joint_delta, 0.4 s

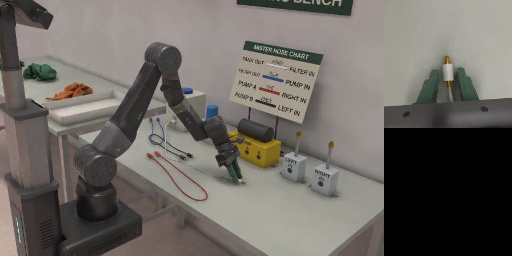R joints 6 45 97 -50 37 109, 575 -203 22, 14 -48 -87, -96 -28 0, 28. Torso joints 399. Base. Camera -521 -1098 774, 64 68 -36, 74 -67 3

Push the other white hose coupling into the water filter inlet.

R504506499494495504472 B500500500
